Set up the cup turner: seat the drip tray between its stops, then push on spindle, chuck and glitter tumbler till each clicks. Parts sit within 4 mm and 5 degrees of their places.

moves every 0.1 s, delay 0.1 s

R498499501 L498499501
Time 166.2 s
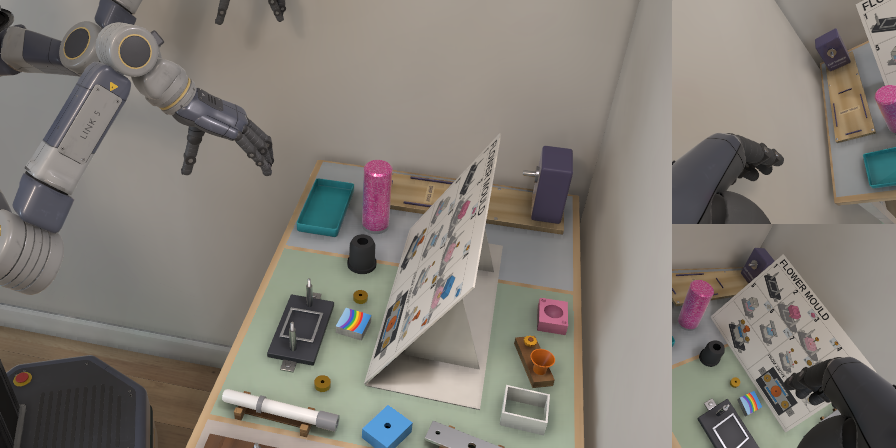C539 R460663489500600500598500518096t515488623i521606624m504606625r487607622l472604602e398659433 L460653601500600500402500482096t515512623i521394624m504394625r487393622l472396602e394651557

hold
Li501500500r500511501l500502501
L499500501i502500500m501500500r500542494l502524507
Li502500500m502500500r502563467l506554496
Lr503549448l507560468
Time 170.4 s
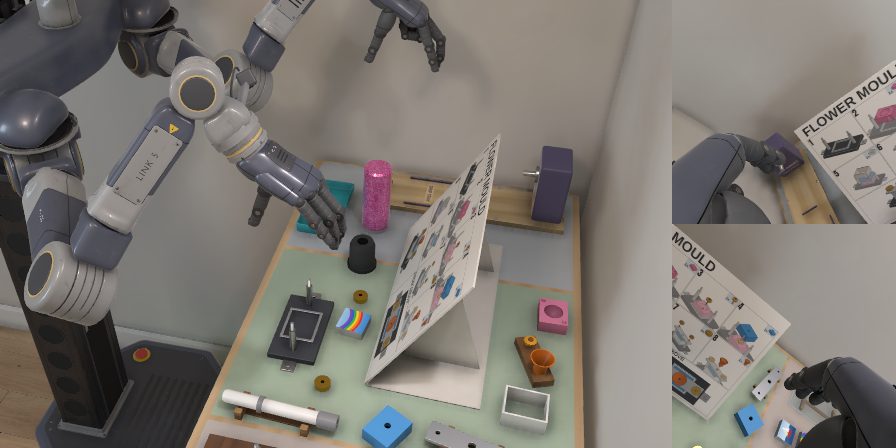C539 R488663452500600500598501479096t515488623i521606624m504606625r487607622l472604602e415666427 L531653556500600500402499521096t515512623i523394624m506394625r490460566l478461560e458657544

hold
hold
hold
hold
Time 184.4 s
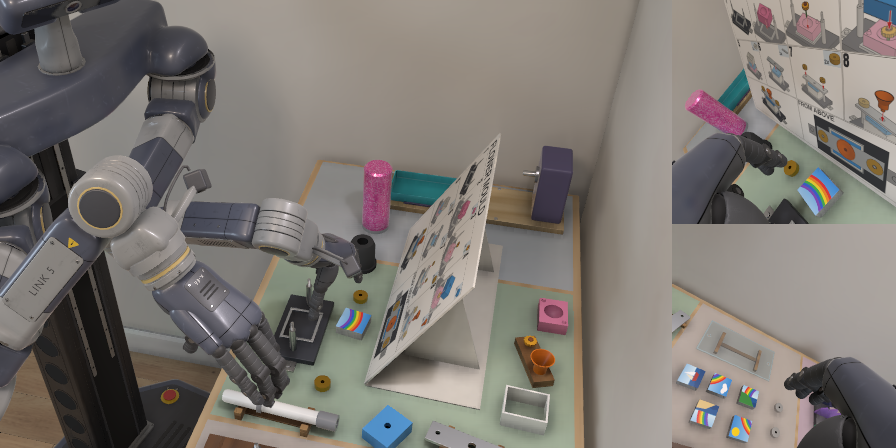C539 R473664391500600501589501455096t515488623i521606624m504606625r487607622l472604602e396666384 L501715472499600501441500419096t515510623i524397625m506396625r490460566l479461560e418689481

hold
L500499505
R500499502
hold
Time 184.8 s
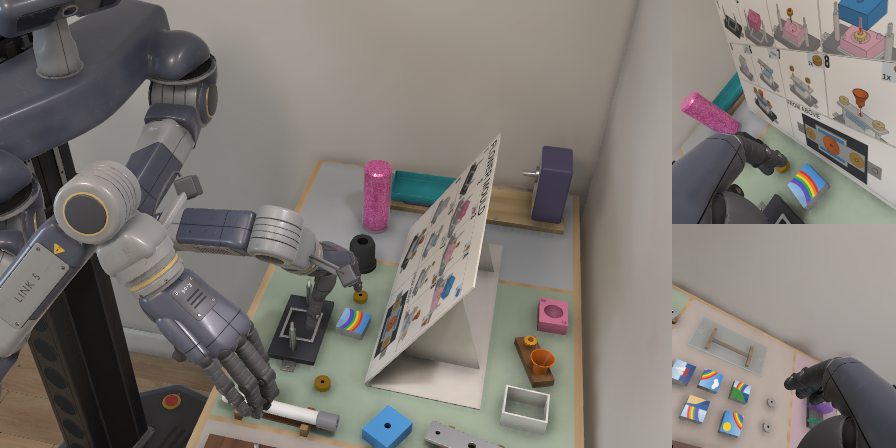C539 R470662388500600500588500453096t515488623i521606624m504606625r487607622l472604602e395666381 L501715467499600500440500420096t515510623i524397625m506396625r490460566l479461560e418689478

hold
hold
hold
hold
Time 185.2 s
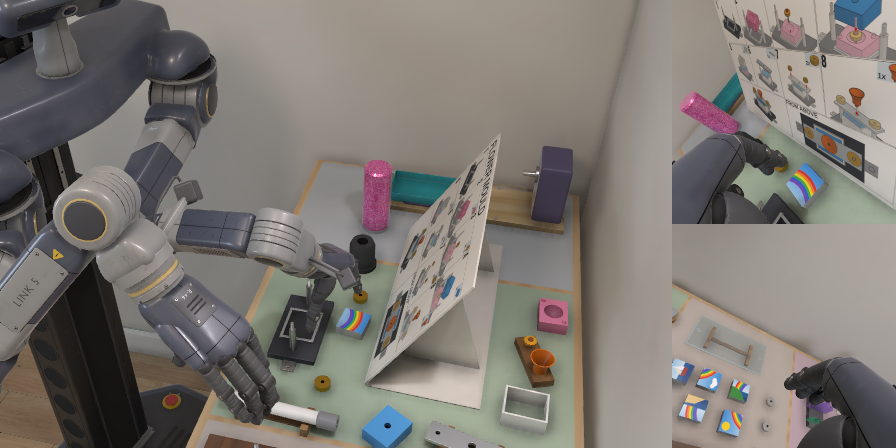C539 R470663385500600501588501453096t515488623i521606624m504606625r487607622l472604602e394666381 L501715466499600501439500420096t515510623i524397625m506396625r490460566l479461560e418689478

hold
L493504493499498500500t500492501i500502500m500505500
L485509484498495501500t500485501i500510500m500512500
L478512476496492502500m500512500e494489498
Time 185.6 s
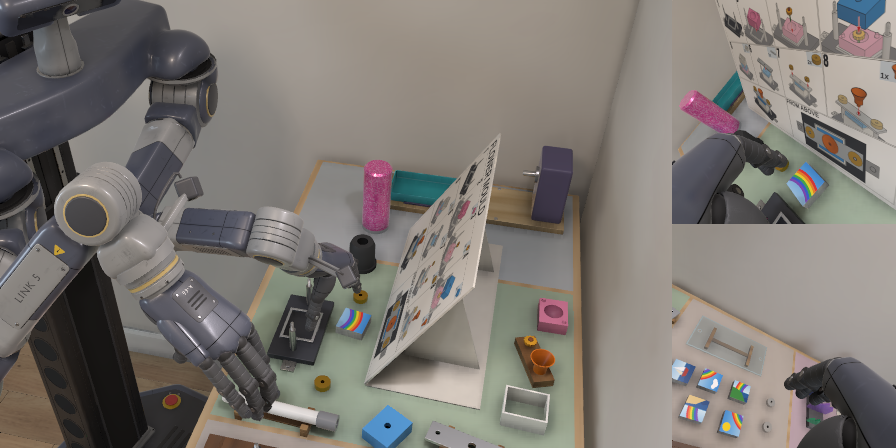C539 R470663386500600500588500453096t515488623i521606624m504606625r487607622l472604602e395666381 L501715466499600500440500420096t515510623i524398625m506396625r490460566l479461560e418689478

L473513470494490502500t500496500i500506499m500505500e491481497
L470514467493488502500t500498500i500501499m500504500e495483497
L469516468493486503500t500498500i500499500m500501500e498483497
L470518471494486503500t500489500i500503500m500505500r500500499l500500499e501484496
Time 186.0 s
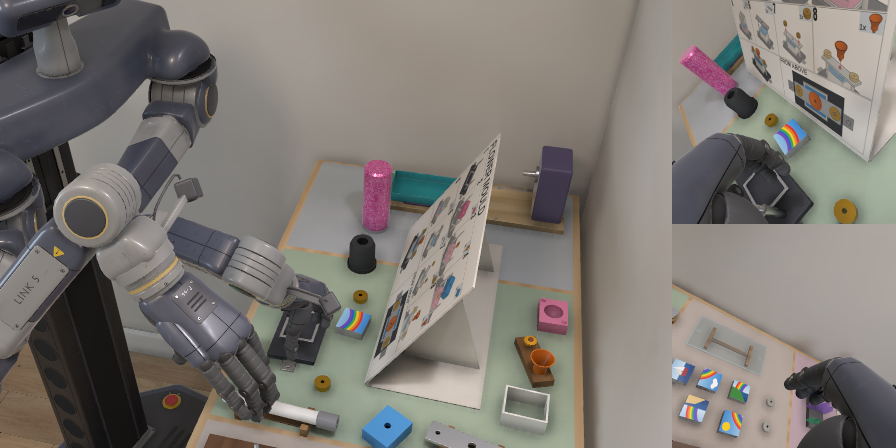C539 R470663386500600500588500453096t515488623i521606624m504606625r487607622l472604602e395666381 L490721454497600493451493413074t515497625i524408626m506408625r490460566l479461560e415684478

L474518475495487503500t500500499i500503500m500502500r500499500l501500500e504490497
L483517484496491502500t500492500i500505500m500505500r500500499l500500499e504495498
L492515493498495501500t500505500i500501500m500499500r500500501l500500501e504500499
L498508498i500499500e504503500
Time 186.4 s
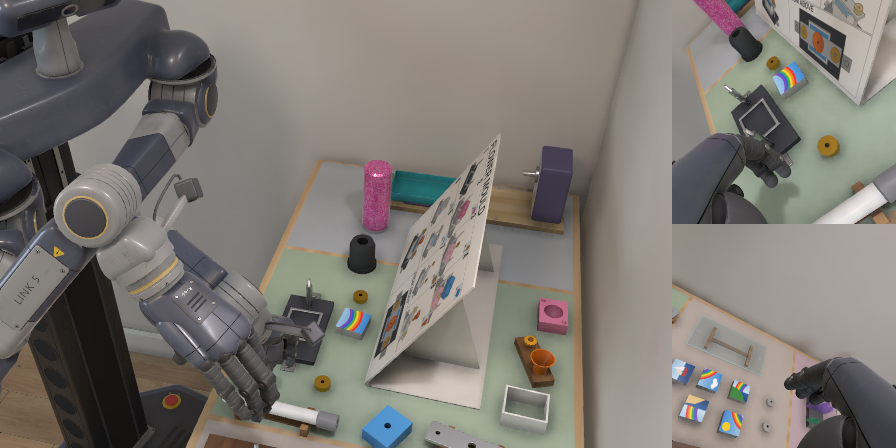C539 R470663386500600500588500453096t515488623i521606624m504606625r487607622l472604602e395666381 L478730440495599484470484406065t515491624i524411626m506412625r490460566l479461559e415679477

L500502501
hold
Lr500500499l500500499
L500501501t500496500i500503500m500504500
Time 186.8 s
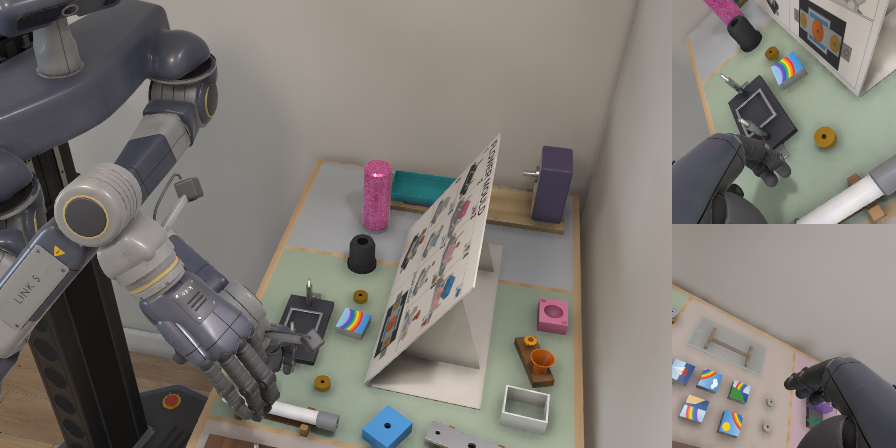C539 R470663386500600500588500453096t515488623i521606624m504606625r487607622l472604602e395666381 L477732439495599484472483405070t515495624i524411626m506411625r490460567l478461560e415680477

L499507501499501500500t500488500i500511500m500512500
L498514500t500488500i500511500m500512500
L498517499t500489500i500511500m500512500
L498518498t500490500i500512500m500512500
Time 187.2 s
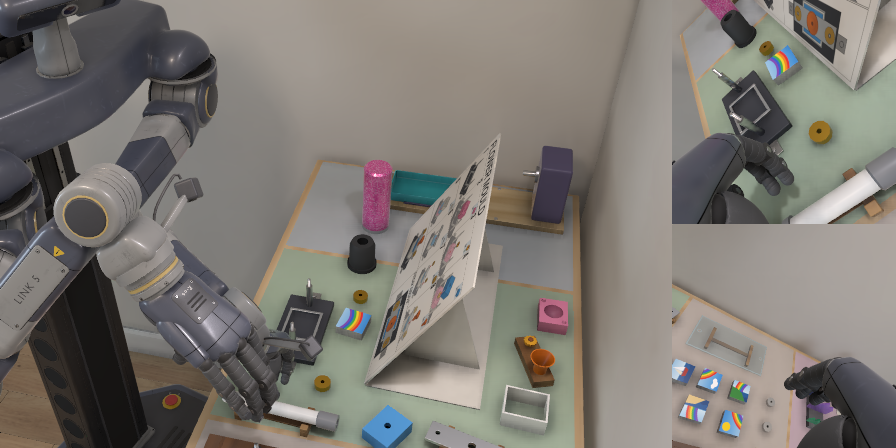C539 R470663386500600500588500453096t515488623i521606624m504606625r487607622l472604602e395666381 L477736439495598483471482406048t515484624i524421626m506422625r490460566l478461559e415682477

L499515498t500491500i500513500m500512500
L499510499t500490500i500513500m500512500
L499506501t500490500i500507500m500505500
L499503501t500494500i500506500m500505500
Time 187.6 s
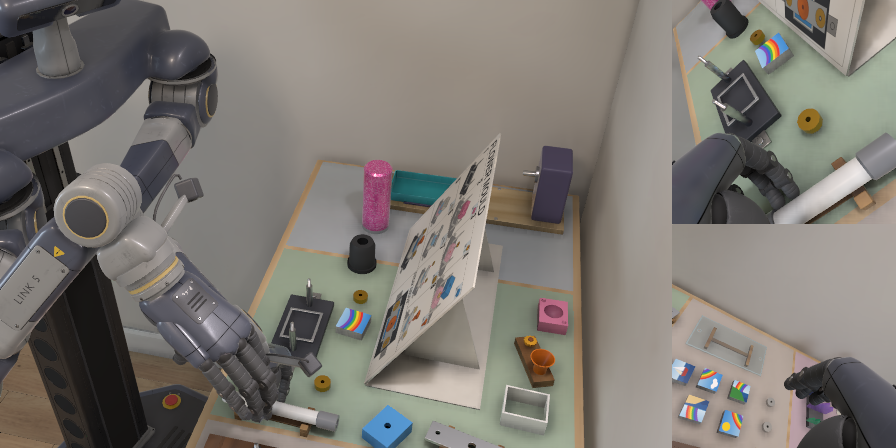C539 R470663386500600500588500453096t515488623i521606624m504606625r487607622l472604602e395666381 L477742438495598483471483406021t515473625i524437626m506437626r490460566l478461559e417685477

Lt500500499i500502499m500501499
Lt501493497i499506498m500505498r500500499l501500499
Lt502484495i498509497m500507497r500500497l501500497
Lt502478493i498510496m500509496
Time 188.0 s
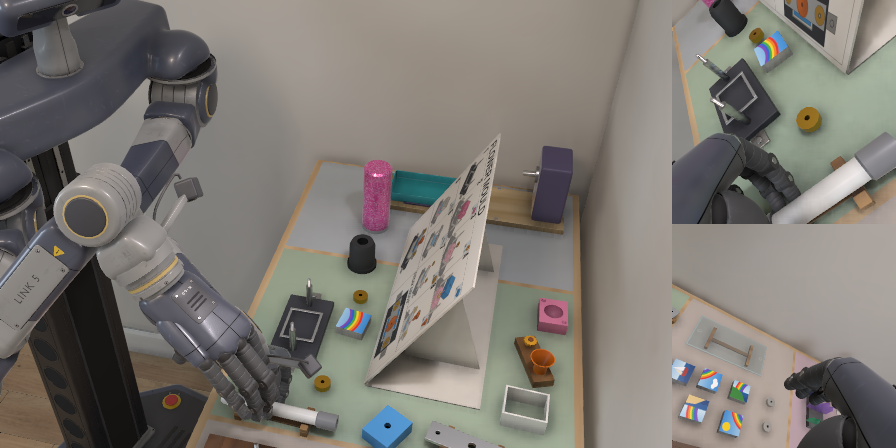C539 R470663386500600500588500453096t515488623i521606624m504606625r487607622l472604602e395666381 L476743438495598483471482406018t515471624i524439625m506439625r490460565l479461559e417685477

L500497501r500500497l501500497
L500487502i498511496m499509496r500500497
L501476505m499509497r500500497l501499498e496488499
L505468517r500500497l500500498e492487499
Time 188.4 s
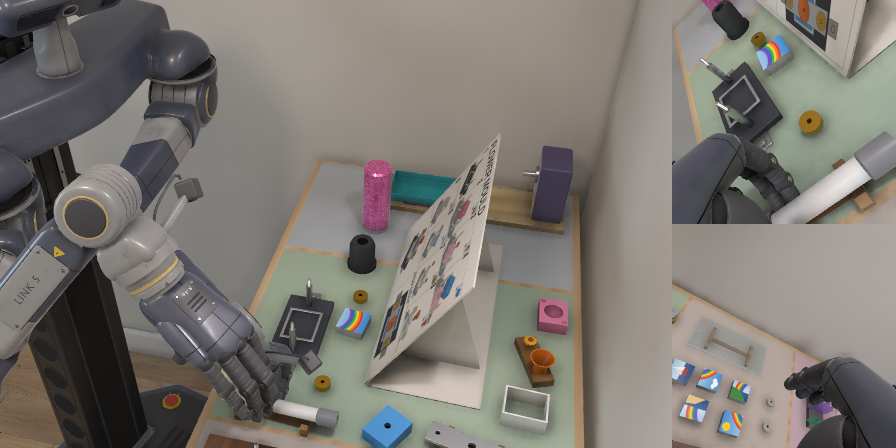C539 R470663386500600501588500453096t515488623i521606624m504606625r487607622l472604602e395666381 L477739438495598483471482406016t515470624i523440625m506440624r491460561l479461555e417684477

L510465530e489490501
L514466538i499510497r499499497l500500498e489487501
L515468540e491482500
L515471542e494486500
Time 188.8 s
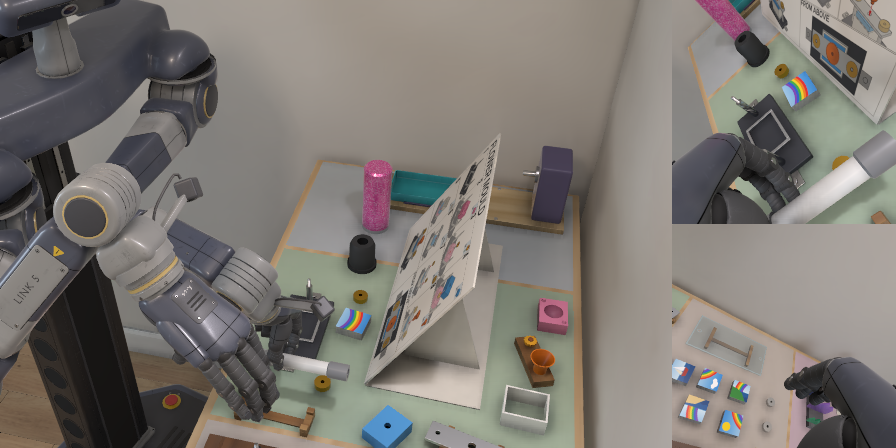C539 R470663386500600500588500453096t515488623i521606624m504606625r487607622l472604602e395666381 L482725451495598483471482406016t515470624i523440625m506440625r490460558l479461553e412679477

L516473543r500499499l500499499e499490499
L517474544e500491499
L518475545
L518477545r500499499l500499499
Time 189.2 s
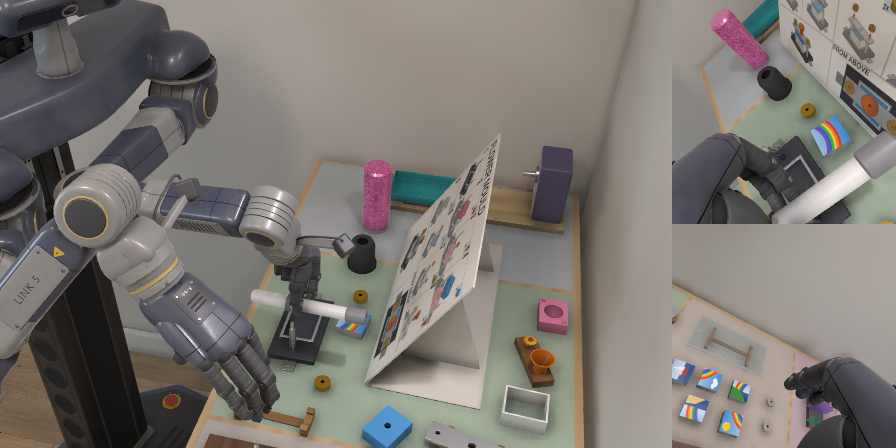C539 R470663386500600500588500453096t515488623i521606624m504606625r487607622l472604602e395666381 L488714467495598483471482406016t515470624i524440625m506440625r490459557l479460552e410673477

L518478546e512493496
L518480546e514488495
L518481546r499498499l500499500e517487494
L519483547e522490495
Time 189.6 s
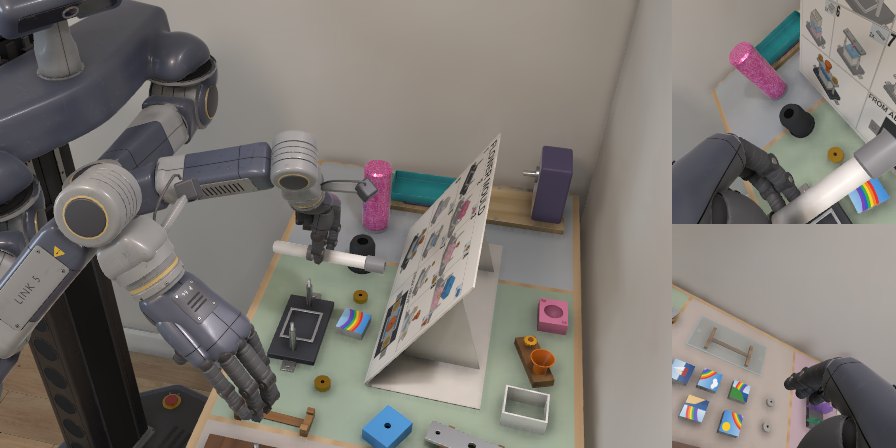C539 R470663386500600500588500453096t515488623i521606624m504606625r487607622l472604602e395666381 L497704489495598483471482406016t515470624i524440625m506440625r490458556l478459551e414669476

L519484547e524489495
L519487548e528490496
L520488548e534487498
L521490548501500501500
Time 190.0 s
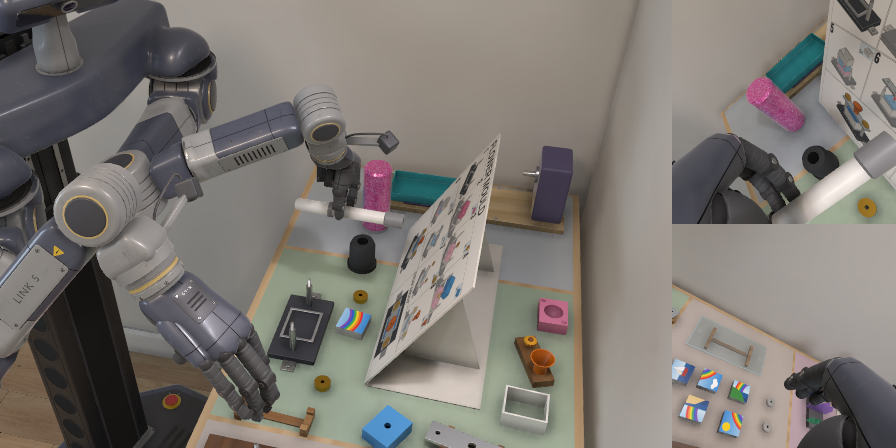C539 R470663386500600500588500453096t515488623i521606624m504606625r487607622l472604602e394666381 L506697509495598483471482406016t515470624i524440625m506440625r489457555l478458551e425664474

L521491548502501501500
L522495548503501501500
L522497548504501501500
L523500547505501501500
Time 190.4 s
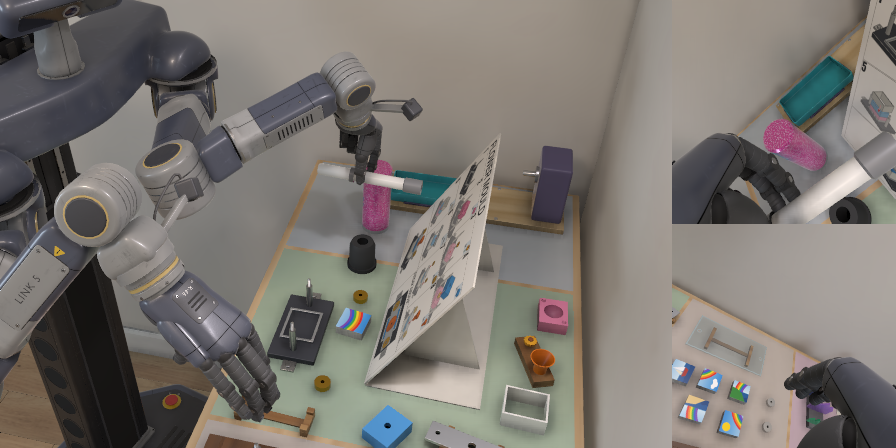C539 R470663386500600500588500453096t515488623i521606624m504606625r487607622l472604602e395666381 L515694530492599486471484406016t515470624i524440625m506440625r489457555l478458551e443659474

L524503546505502502500e542499511
L524506546505502502500e541498514
L525509545505501502500e541502517
L526513544504501501500e541506520
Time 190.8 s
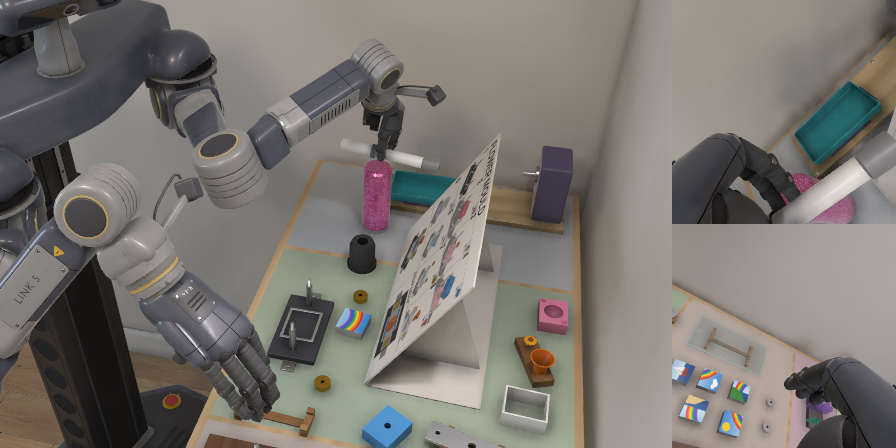C539 R470663386500600500588500453096t515488623i521606624m504606625r487607622l472604602e394666381 L526696551489599493469490406016t515470624i524440625m506440625r489457555l478458551e462658479

L527517542502501501500e539506522
L528521540499499500500e539505526
L529524537496498498500e538504530
L531527534493497497500e536501534
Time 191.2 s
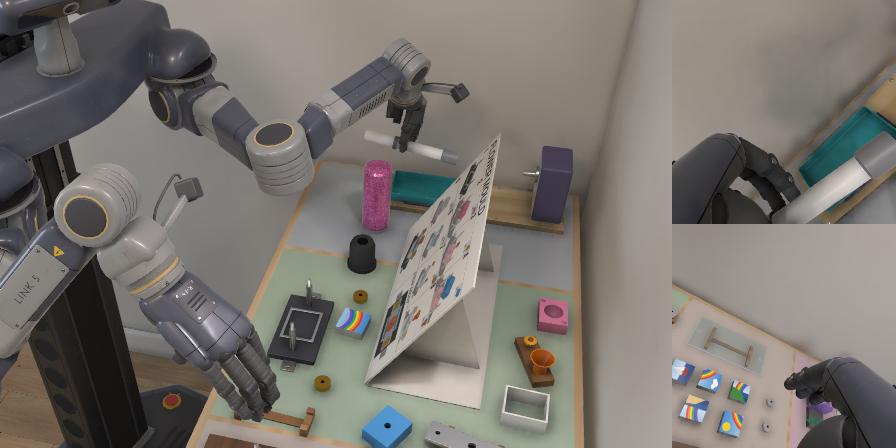C539 R470663386500600500588500453096t515488623i521606624m504606625r487607622l472604602e394666381 L537703566486599495469491405016t515470624i524440625m506440625r489457555l478458551e480660490

L532530529491496497500e535501538
L535530523490496497500
L538530517491496497500
L541525508493497497500
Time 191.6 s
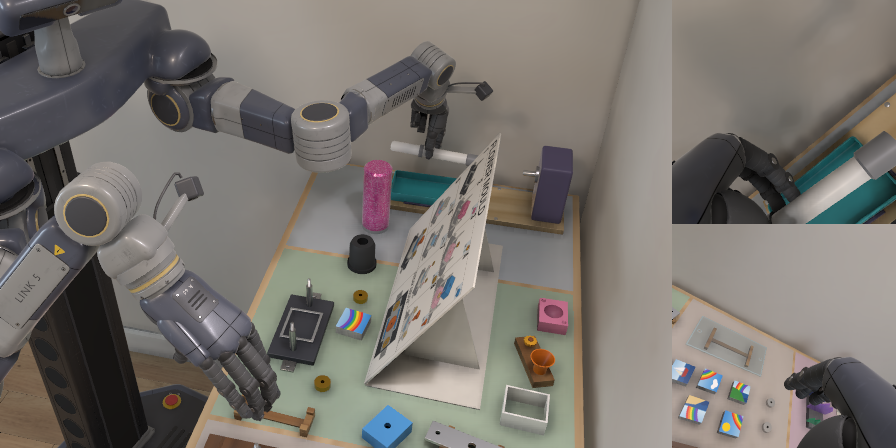C539 R470663386500600500588500453096t515488623i521606624m504606625r487607622l472604602e394666381 L554717580491598480474479406016t515470624i524440625m506440625r489457555l478458551e495661506

L540518500495498498500
L532510496e511505524
L521503495
L510498496
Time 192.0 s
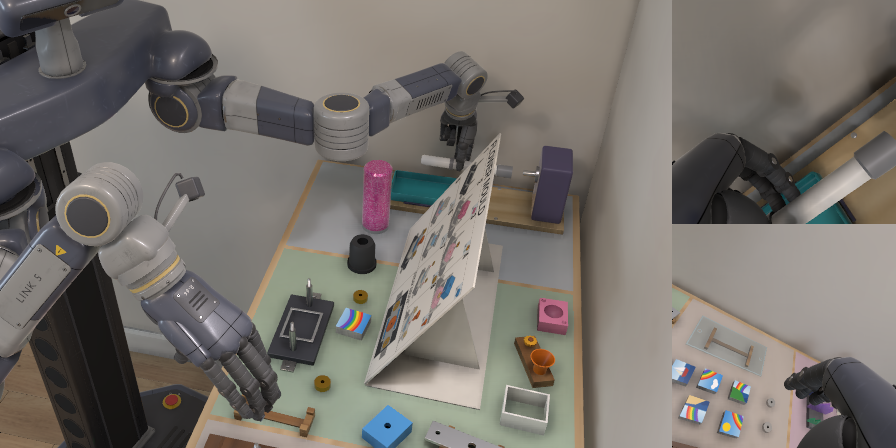C539 R471663386500600500588500453096t515488623i521606624m504606625r487607622l472604602e394666381 L569724580493596475475473407016t515470624i524440625m506440625r489457555l478458551e503665520

hold
L499499500500500499500
hold
hold
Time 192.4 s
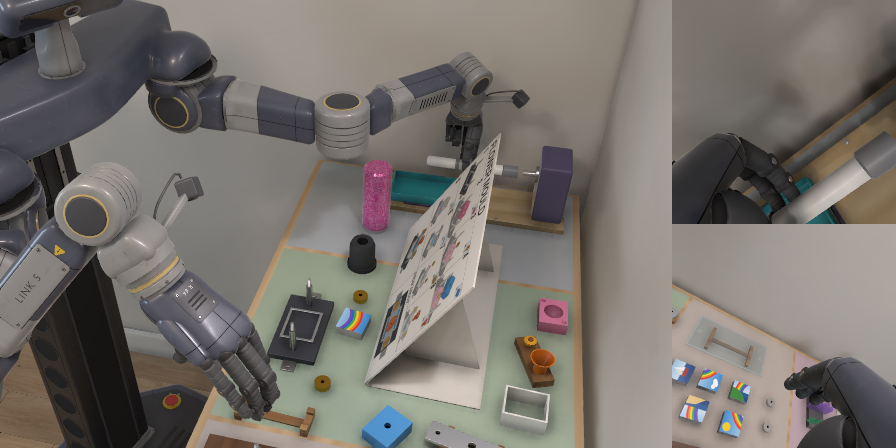C539 R470663386500600500588500453096t515488623i521606624m504606625r487607622l472604602e394666381 L571724579493597475475474407016t515470624i524440625m506440625r489457555l478458551e504665521

L500499499
L502498498
L503498498
L504498499
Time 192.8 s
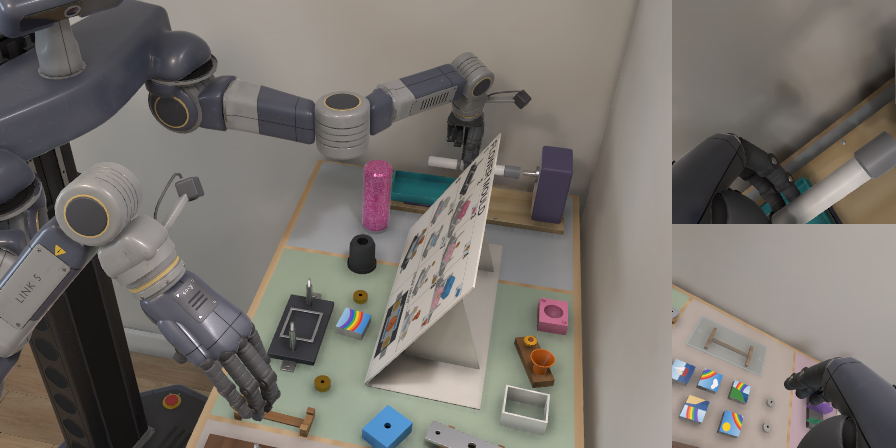C539 R471663386500600500588500453096t515488623i521606624m504606625r487607622l472604602e394666381 L572724579493597475475474407016t515470624i524440625m506440625r489457555l478458551e504665522

L505499499
L505499500
L505499499
L504499499
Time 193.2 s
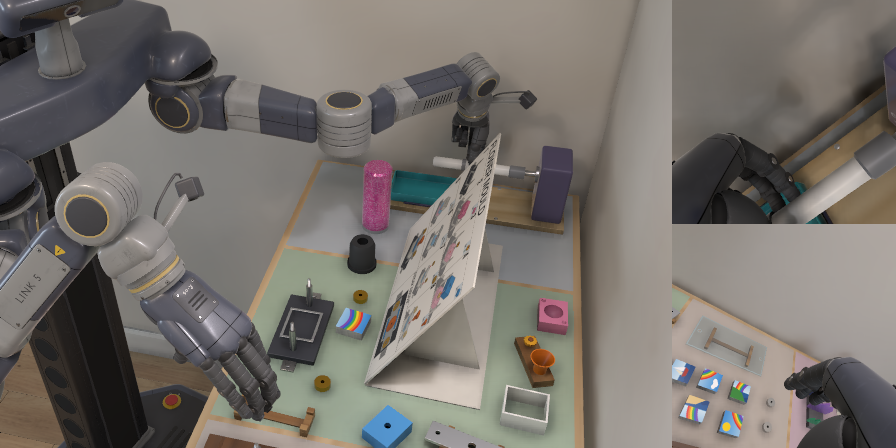C539 R471663386500600500588500453096t515488623i521606624m504606625r487607622l472604602e394666381 L574723578493597475475474407016t515470624i524440625m506440625r489457555l478458551e504666523

hold
hold
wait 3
L499499499
hold
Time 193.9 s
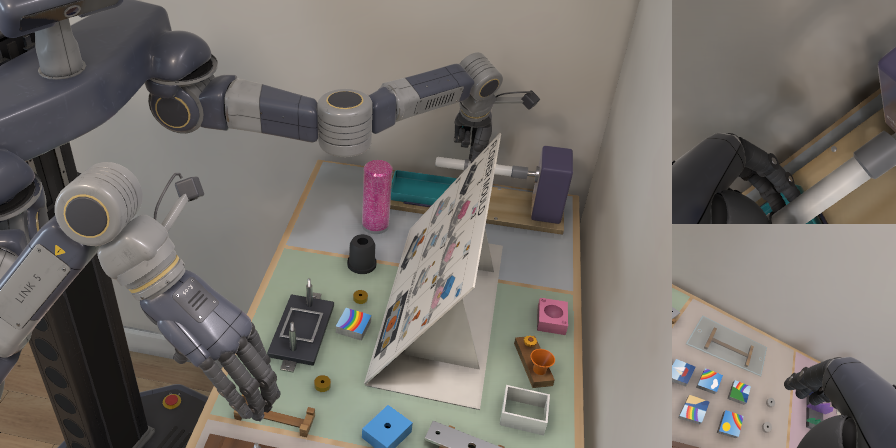C539 R471663386500600500588500453096t515488623i521606624m504606625r487607622l472604602e394666381 L575723578493597475475474407016t515470624i524440625m506440625r489457555l478458551e505666524

hold
hold
L501499500t503467485i497517493m500515492r500501501l501501501
L504499499t506452472i495526488m499523486
L507500499t507450469i495527486m498525485
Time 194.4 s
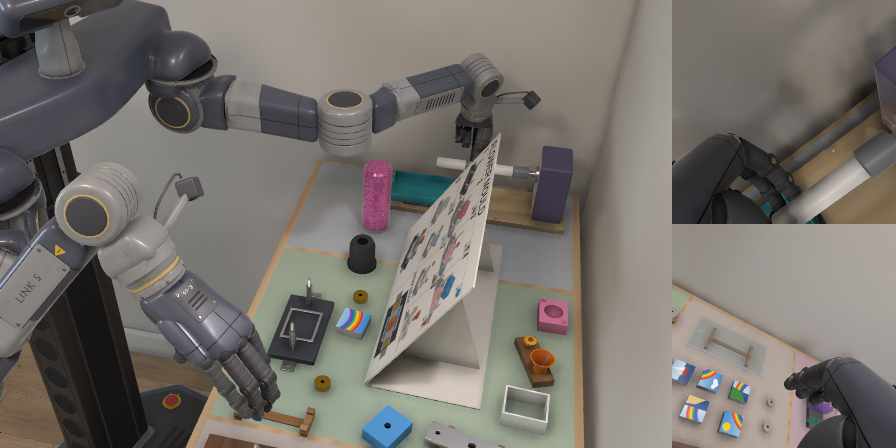C539 R471663386500600500588500453096t515488623i521606624m504606625r487607622l472604602e394666381 L576723577493597475475474407015t515469624i524440625m507440625r490457556l478458551e505666525

L509500498i494528486m498526485r500499500
L509499498t507450468r500499499l500499499
L509499498
L510499496
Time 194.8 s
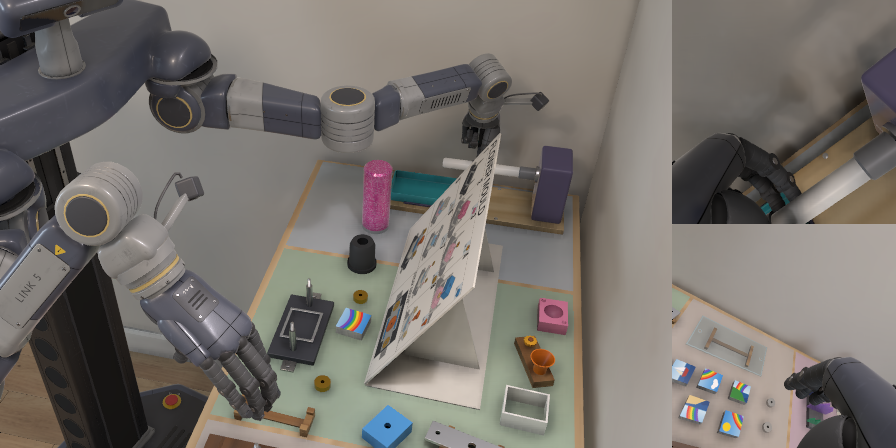C539 R470663386500600500588500453096t515488623i521606624m504606625r487607622l472604602e395666381 L579724577493597475476474406014t514469624i525441625m505440625r490457556l478458551e506667528

L512499494
L514499493
L516499492
L516499493
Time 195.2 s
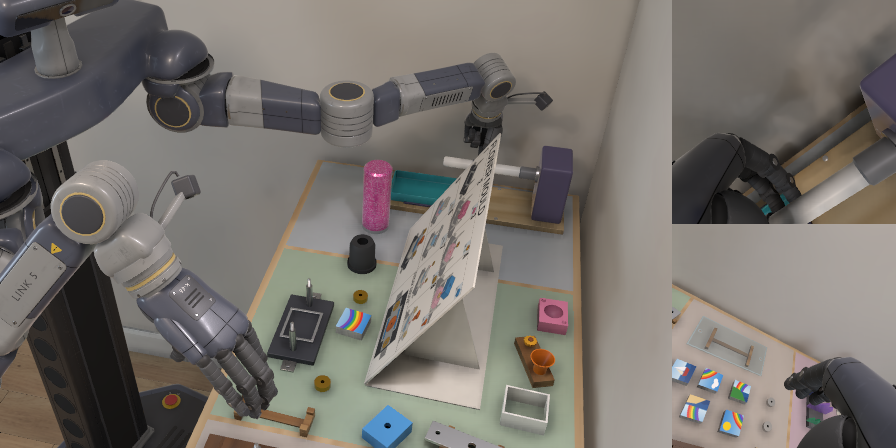C539 R470663387500600500588500453096t515488623i521606624m504606625r487607622l472604602e395666381 L581723577492596475478474406014t511470624i524441625m505441625r490457556l478458551e507667533

hold
L510499494499503497500
L505499495
L501499496
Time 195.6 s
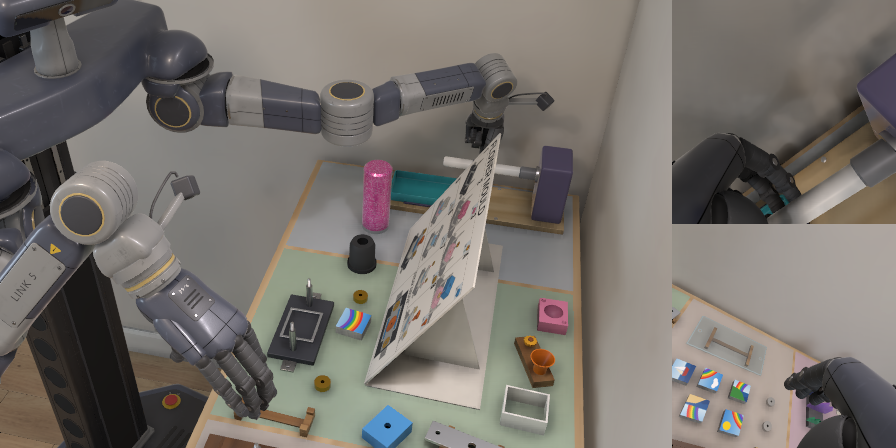C539 R470663386500600500588500453096t515488623i521606624m504606625r487607622l472604602e395666381 L581723577492596475477474406014t509469623i524441625m505441625r490457556l478458551e507667534

L498499497e498496489
Le497495493
L500499497
hold
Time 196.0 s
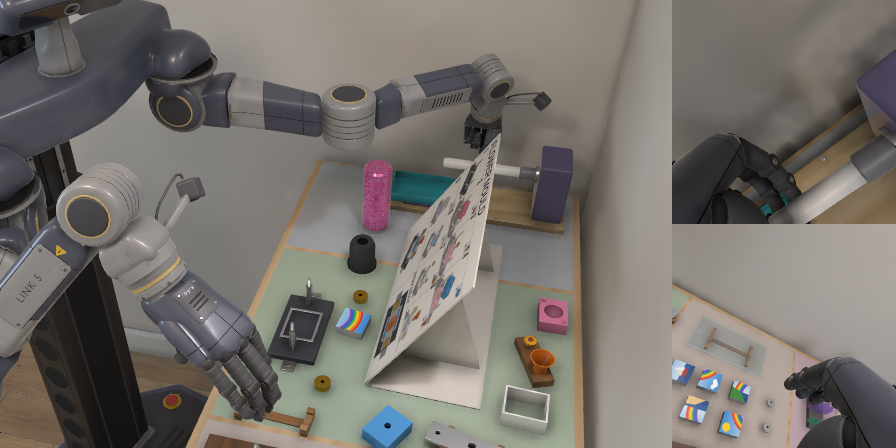C539 R471663386500600500588501453096t515488623i521606624m504606625r487607622l472604602e395666381 L580724577493597475476474407014t511469624i525441625m505441625r490457556l478458551e506666530

hold
L500499498t508458478i495521490m500520489
L499499498t502485496i498508498m500507497
L498499498t500501500i500499500m501500500
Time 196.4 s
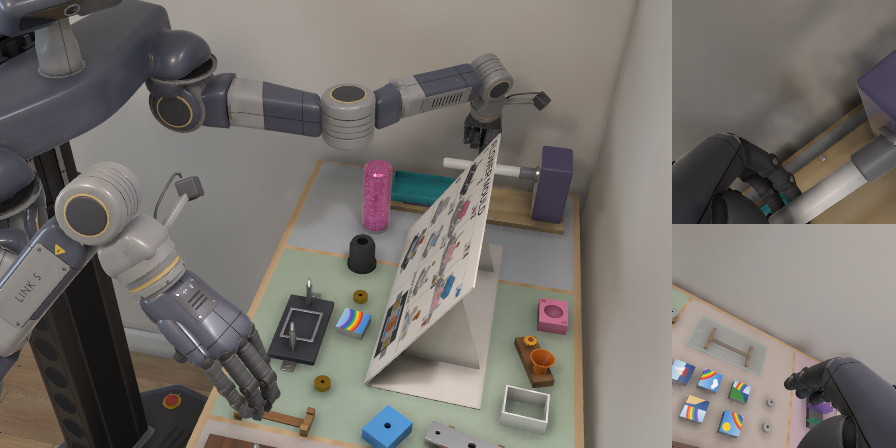C539 R471663386500600500588500453096t515488623i521606624m504606625r487607622l472604602e394666381 L580723577493596475476474407015t511470624i525440625m504440625r490457556l478458551e506666529

L496499499t500499500i500501500m501500500
L495499499t500499500
L495500499t503493499i498504499m501502499r500503510l501503509
Lt504490498i498506498m501504498r500502507l501503506
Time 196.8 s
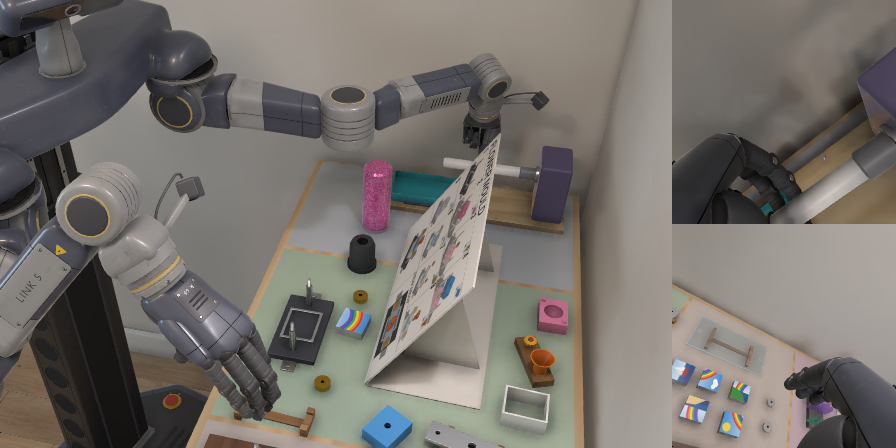C539 R471663386500600500588500453096t515488623i521606624m504606625r487607622l472604602e394666381 L580723577494597475475474407018t512471624i525438626m505438626r490457556l478458551e506666528

L496499500r500501503l501501503
Lt501492499r500499498l500499498
Lr500500497
Lt500494499i499504499m499503499r500500499
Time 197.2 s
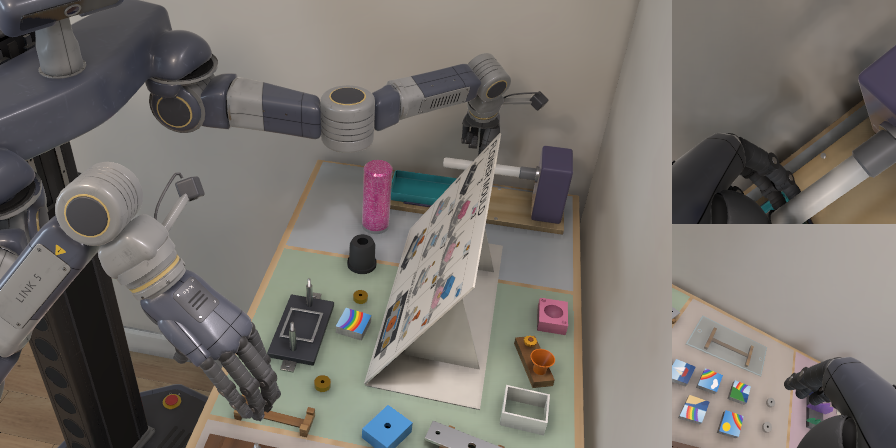C539 R471663386500600500588500453096t515488623i521606624m504606625r487607622l472604602e394666381 L579723577494596475475474407017t514469624i525438626m507438625r490459561l479460556e506666527

Lt500498500i500501500m500501500r500500501l500500501
L497497501t500501500i500499500m500499500
L498487504t500502500i500498500m500498500
L498477505501500500500t500504499i500497499m500497499
L491469497504504502500t500507499i500492499m500494499r500500501l501501501
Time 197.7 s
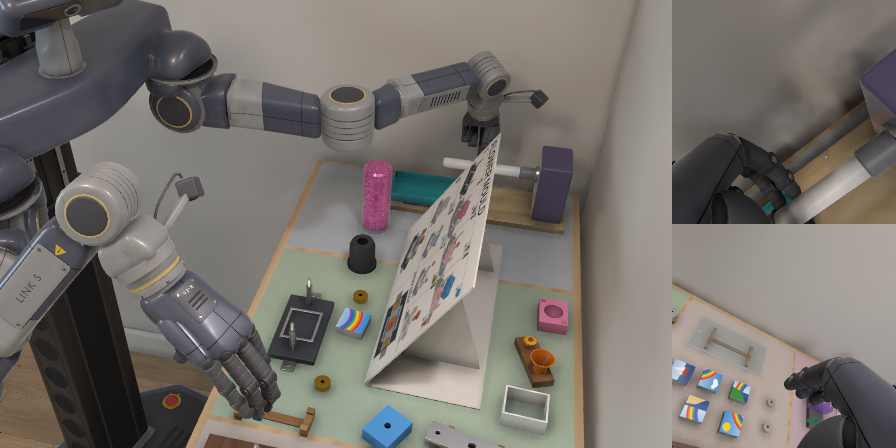C539 R471663386500600500588500453096t515488623i521606624m504606625r487607622l472604602e394666381 L579723577493596474475474407020t514470625i525436626m507436626r490459562l478460556e506665528

L482467485506509505500t501514500i499486500m500486500r500500502l500500501
L472473473508512506500t501520500i499480500m500480500r500501503l500500502e481489457
L465482467508513505500t501525500i499477500m500476500r500501503e474492448
L461490464508513505500t501525499i499479500m500476500r500500502l501501502e470499448
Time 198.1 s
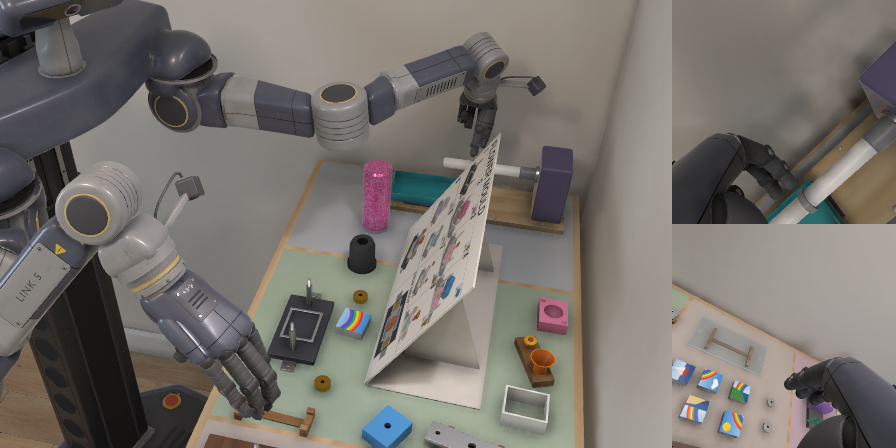C539 R471663386500600500588500453096t515488623i521606624m504606625r487607622l472604602e394666381 L572709572486598484466480408049t514485625i524421626m507422625r490459564l478460557e501660517

L460494465507511505500t500516500r500500501l501500501e466504452
L459498466507510505500i500493500l501500501e463508456
L459501466507509505500t500501500e460509460
L459504466507507505500e457512464
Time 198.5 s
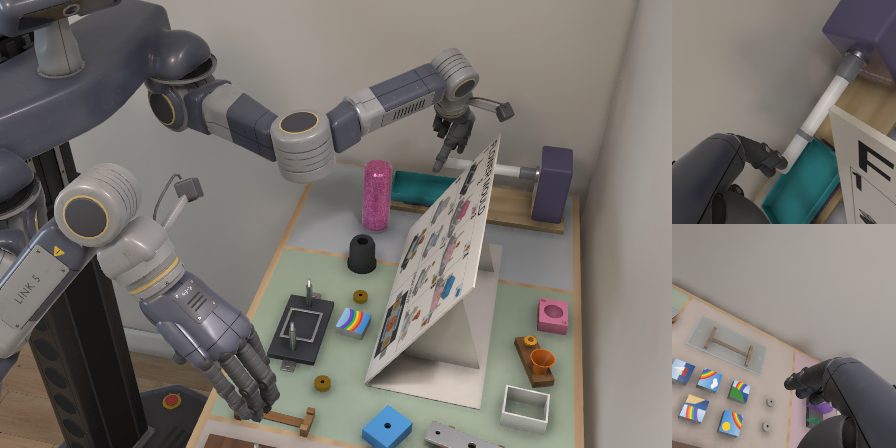C539 R470663386500600500588500453096t515488623i521606624m504606625r487607622l472604602e394666381 L557706559479598496452486413095t515509624i523400626m507399625r490460566l479461559e486660495

L459507467507505504500e456514469
L459510469507504504500e454516473
L459512469506503504500e453519478
L459516471506503504500e453522483
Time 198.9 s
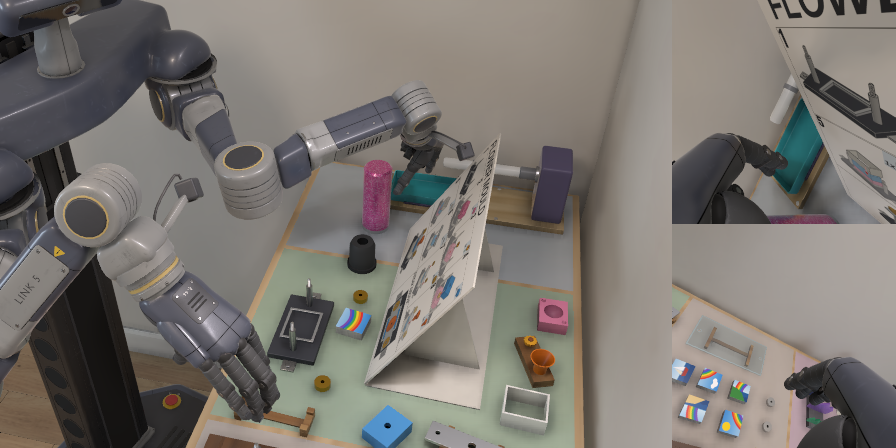C539 R470663386500600500588500453096t515488623i521606624m504606625r487607622l472604602e394666381 L537708542473596511444493418095t515508624i523400626m507398625r490460566l479461559e466666481

L461520473506504504500e452522487
L466525476506504504500e456522492
L472528481506504504500e464523497
L483526489504503503500e478518500
